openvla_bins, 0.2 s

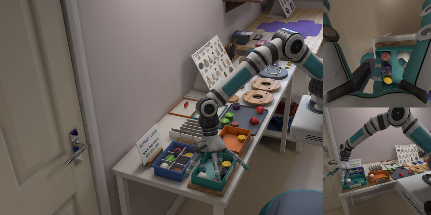R 207 248 1399, 16 98 12, 6 -13 99, 127, tips 0 -119 127, 112 -36 129, 42 58 147, -12 22 156, -112 -36 129. Base. Camera 988, -6 -88 -47

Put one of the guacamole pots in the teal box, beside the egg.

124 129 130 135 178 145 206 128 128 128 128 128 128 128 128 128 128 128 128 128 128 128 128 128 128
